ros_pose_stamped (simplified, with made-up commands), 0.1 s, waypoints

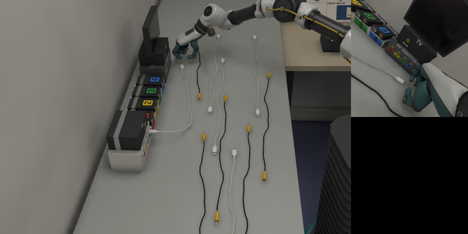R 643 -597 875, 13 0 -99, 99 0 13, 8, tips 18 31 106, 18 64 108, 6 43 74, -10 40 66, -21 39 60. Base. Camera 674 992 1815, 2 -79 -62, -100 4 -8
pose: {position: {x: 0.6428, y: -0.5974, z: 0.8751}, orientation: {x: 0.705, y: 0.707, z: 0.045, w: 0.044}}
gripper: {position: 0.0082}
thumb: {thumb_x: 0.0177, thumb_y: 0.0305, thumb_z: 0.1063}
index: {index_x: 0.0178, index_y: 0.0641, index_z: 0.1079}
middle: {middle_x: 0.0061, middle_y: 0.0433, middle_z: 0.0743}
ring: {ring_x: -0.0099, ring_y: 0.0402, ring_z: 0.0661}
little: {little_x: -0.0209, little_y: 0.0392, little_z: 0.0599}
base: {forward: 0.0000, left: 0.0000, turn_left: 0.000}

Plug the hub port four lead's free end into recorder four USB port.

pose: {position: {x: 0.6536, y: -0.5778, z: 0.8651}, orientation: {x: 0.702, y: 0.710, z: 0.042, w: 0.046}}
gripper: {position: 0.0083}
thumb: {thumb_x: 0.0176, thumb_y: 0.0308, thumb_z: 0.1063}
index: {index_x: 0.0177, index_y: 0.0641, index_z: 0.1078}
middle: {middle_x: 0.0057, middle_y: 0.0435, middle_z: 0.0736}
little: {little_x: -0.0210, little_y: 0.0392, little_z: 0.0595}
base: {forward: 0.0000, left: 0.0004, turn_left: 0.000}
